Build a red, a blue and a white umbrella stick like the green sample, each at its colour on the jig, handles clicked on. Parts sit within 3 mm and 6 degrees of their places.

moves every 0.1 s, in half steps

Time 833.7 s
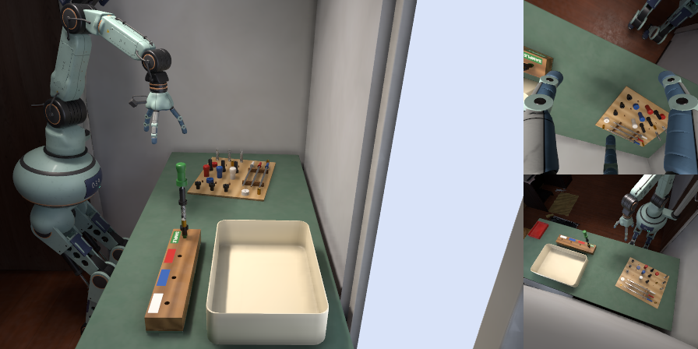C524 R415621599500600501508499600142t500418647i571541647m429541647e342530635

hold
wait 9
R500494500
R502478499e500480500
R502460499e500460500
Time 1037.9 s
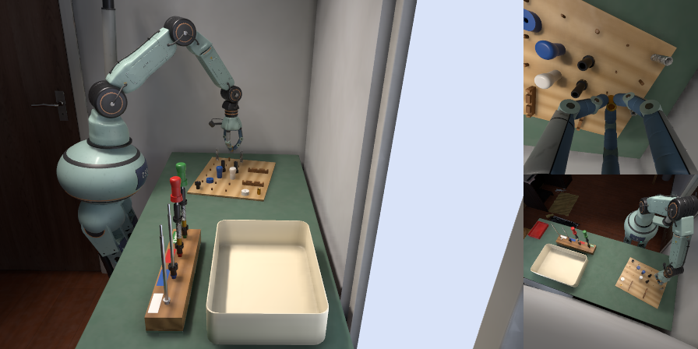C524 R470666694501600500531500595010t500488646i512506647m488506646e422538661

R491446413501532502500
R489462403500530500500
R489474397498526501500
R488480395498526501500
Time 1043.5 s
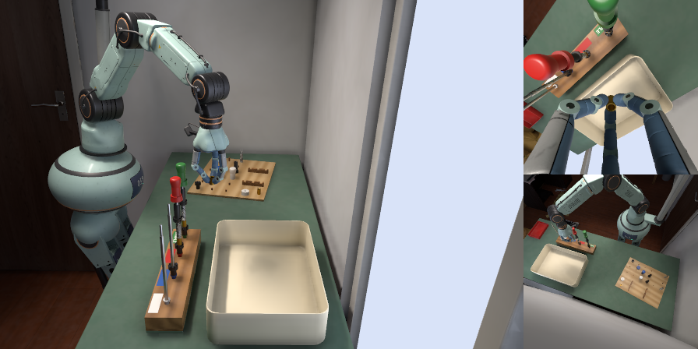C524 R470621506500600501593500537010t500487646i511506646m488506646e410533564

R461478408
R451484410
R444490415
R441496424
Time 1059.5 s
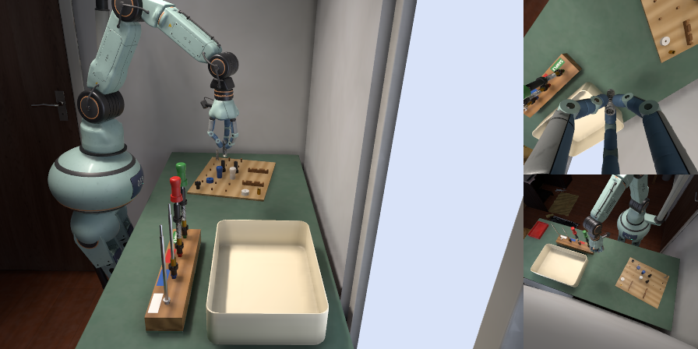C524 R474617567501600501593499537010t500487646i510506646m487507647e401516593

R491484393
R490486396
R484488392
R481490395498500501500
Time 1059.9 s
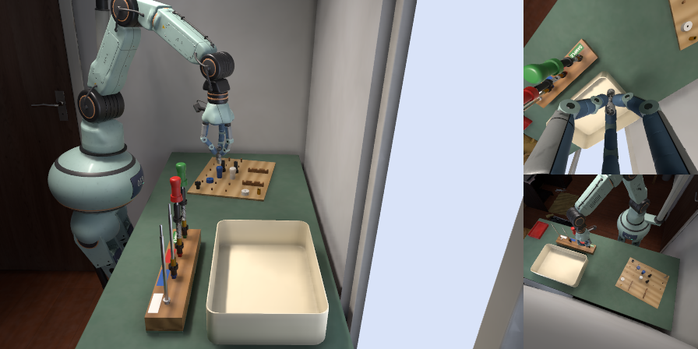C524 R471614541501600501593499537010t500488646i510506646m487507647e403519584

R479490394
R478492397
R474494398498500501500
R470494398
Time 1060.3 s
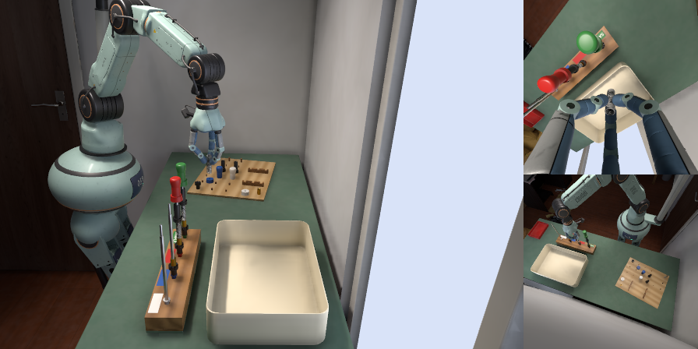C524 R466612517500600501593499537010t500488646i510506646m487507647e405524573

R464496396498500501500
R463498396
R460500402
R459502404
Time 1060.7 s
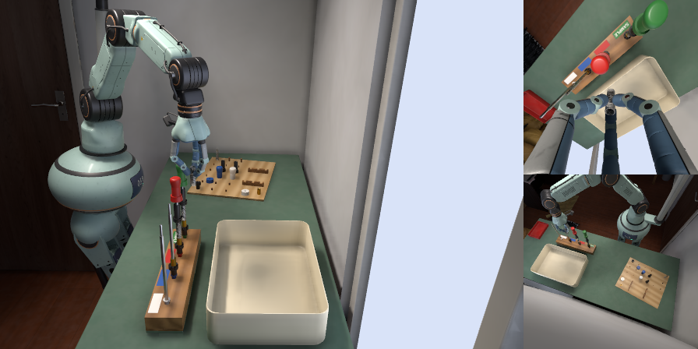C524 R459611497500600501593500537010t500488646i510506646m487507647e404531560

R461502410
R466502421
R473502440
R481502458
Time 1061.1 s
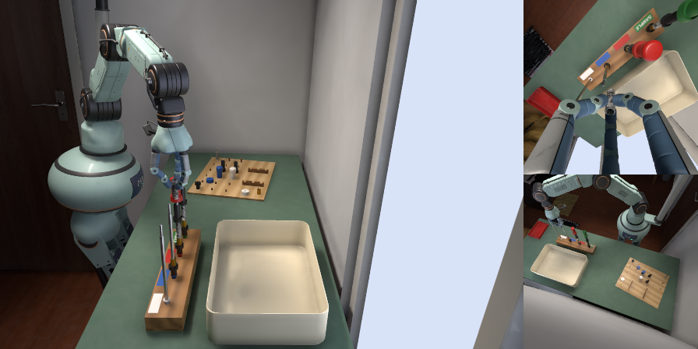C524 R451612478500600501593499537010t500488646i510506646m487507647e403540549

R490500480
hold
hold
Ri494498497m507495496
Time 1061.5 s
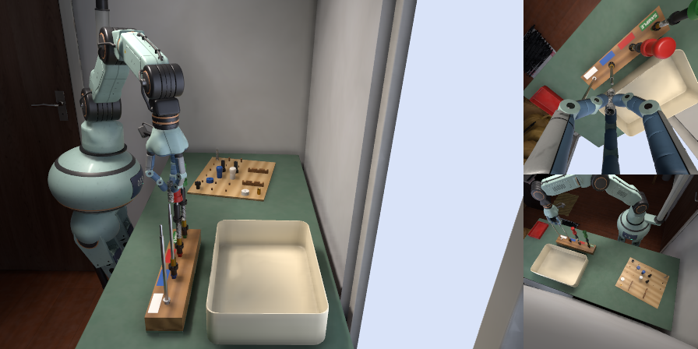C524 R449612474500600500593500537010t500488646i510506646m487507647e403541547

hold
R499502503
R496504506499500498500
R494506507t500503498i495499498m506497496
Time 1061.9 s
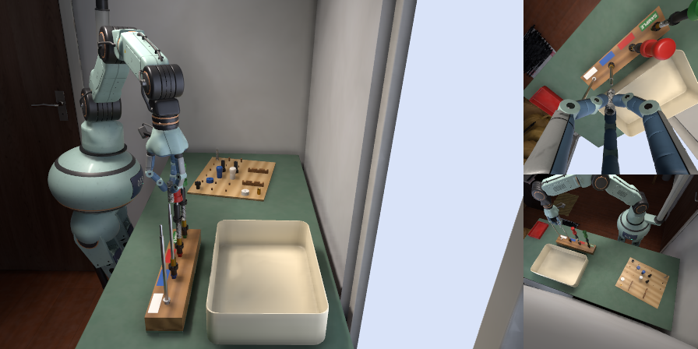C524 R449612475501600500593499537010t500487646i510506646m487507647e402540548

R492504507499500498500t500502499i497499499m505498497
R492506507499500498500
R494506507499500498500m506497497
R497508503499500496500
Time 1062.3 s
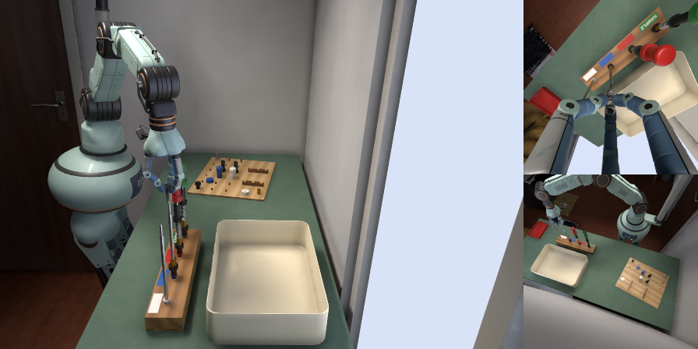C524 R448613477502600499593498537011t500487646i511506646m487507646e401537550

R498510501
R498512501501500497500
R497512499
R497510499501500497500
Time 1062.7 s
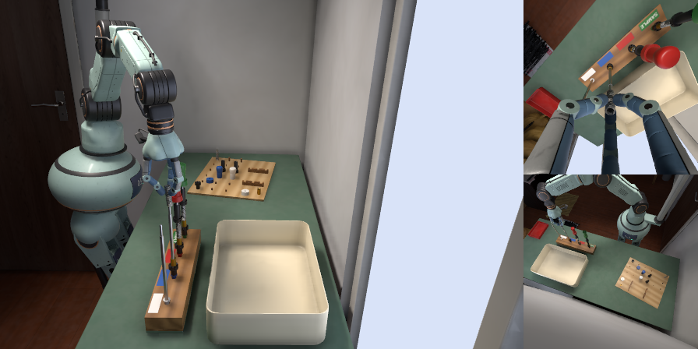C524 R447616477504600500593496537011t500487646i511506646m487507646e400537550

R497510499501500497500
R497512499501500497500
R497512499501500497500
R496510500501500497500
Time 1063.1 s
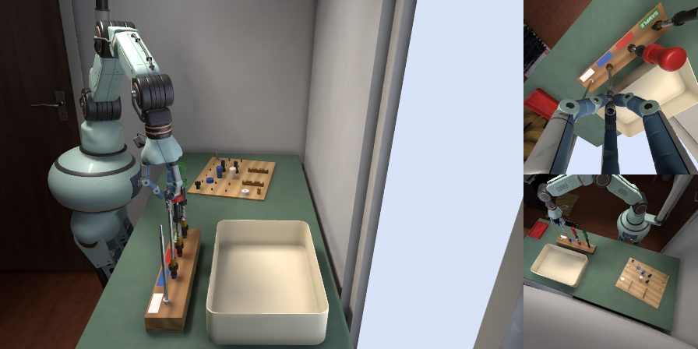C524 R447618476506600500593494537011t500487646i511506647m487507646e400537549

R496510500501500497500
R497510499501500497500
R499512498501500497500
R499512498i496498498m505498498
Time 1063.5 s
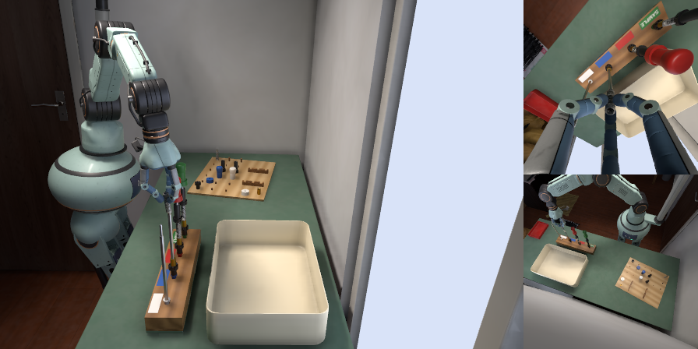C524 R446621476508600501593492537011t500487646i511506647m487507646e399537548

R500512500
R501510502
R500510500
R500508500
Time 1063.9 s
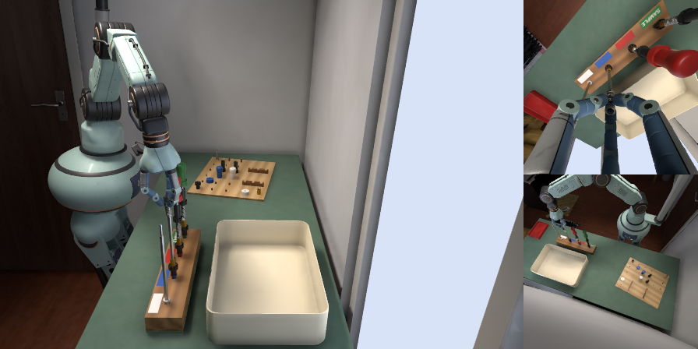C524 R446623476508600501593492537011t500487646i511506646m487507646e399538548

hold
hold
R500502500
R503514503501500497500
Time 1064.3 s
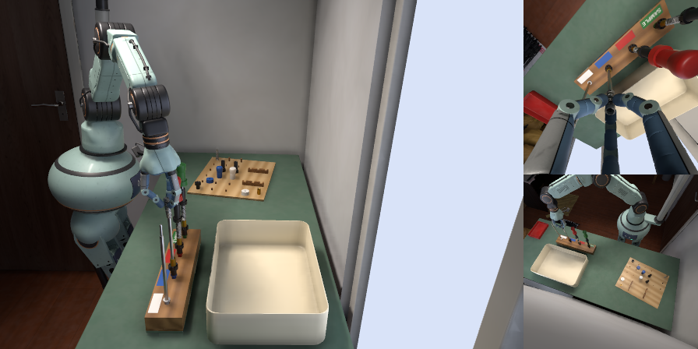C524 R446624476509600501593491537011t500487646i511506646m487507646e399538548

R504530505502500495500
R501538502506500487500
R497542499510500477500
R495550498511500470500
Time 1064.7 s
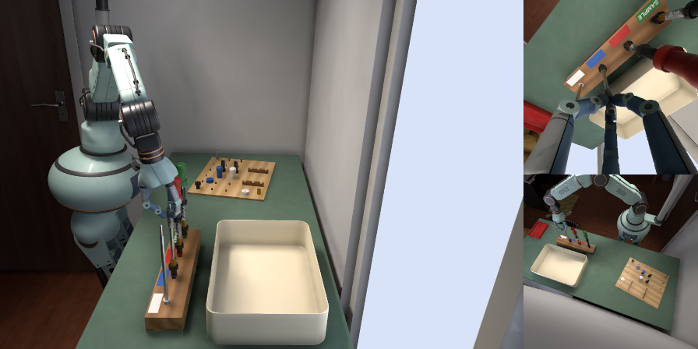C524 R447633477521597507590477536011t500487646i511506646m487508646e398540545

R492554497513500467500
R492552497513500467500t500503499i494498497m506496497
R493554499511500470500t500504498m507495496
R496556500507500480500i493497496
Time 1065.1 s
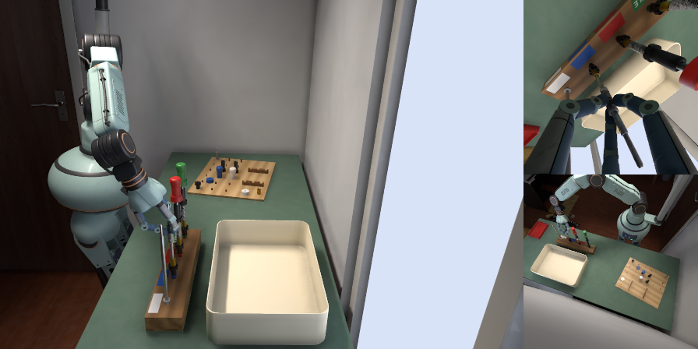C524 R446645476542589515583455533011t500488646i510506646m487508647e393545538

R500558500504500490500t500503499i495497497m507496497
R500552500502500495500t500501500i496498498m505497498
R500542500m505496497
R500522500m507496496
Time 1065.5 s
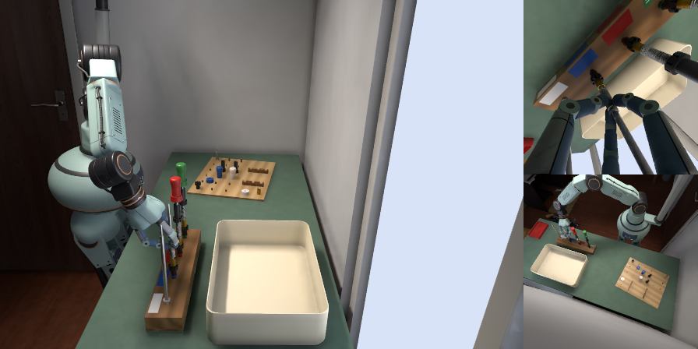C524 R446655476545588517581452533011t500487646i510506646m486508647e393551534

hold
R498500501
hold
R500500500
Ri497499498m505497497
Rt500501500i499500500m502499499
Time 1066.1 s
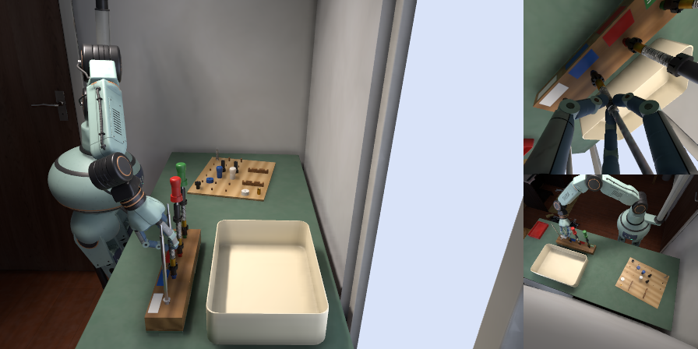C524 R446655476545588516581452533011t500487646i510506646m486508647e393551534

Rt500499500i501501500m499501500
Rt500496500i503502500m497501500
Rt500494500i504502500m496502500
Rt500491500i508504500m493503499
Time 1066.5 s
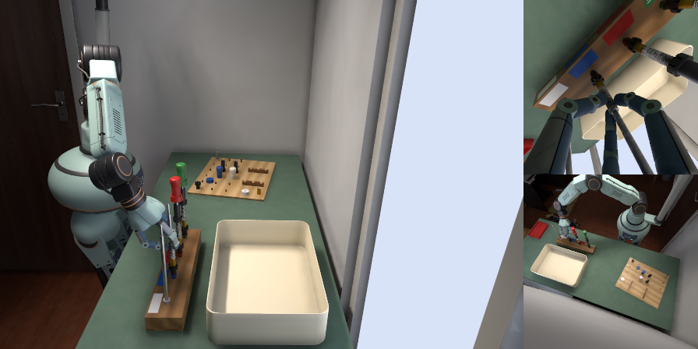C524 R446655476545588516581452533017t500484646i513508646m484509647e393551534

Rm496502500
Rm498501500
R499498498
R492486497
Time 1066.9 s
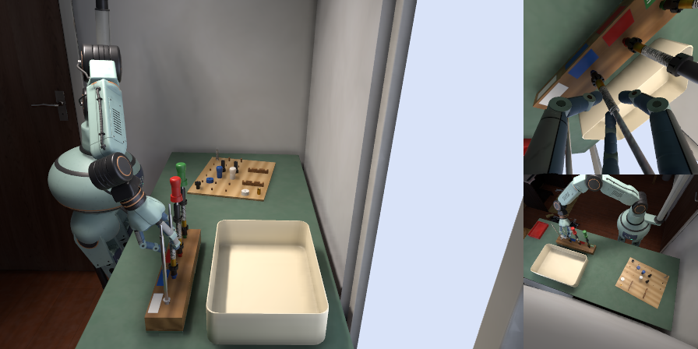C524 R446655476545588516581452533029t500477646i519511647m480511647e393551534

R483470496
R473448492
R466432490
R461422505500500504500
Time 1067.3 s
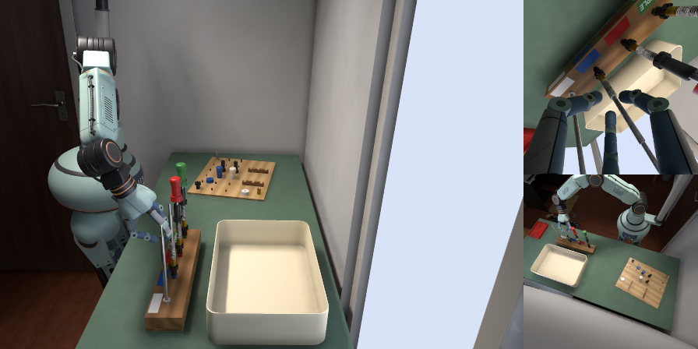C524 R440644475546588516581452533030t500477646i520511647m480511647e389545536

R458420525497500510500
R465426553495500515500
R471436578495502519500
R475444588494502522500
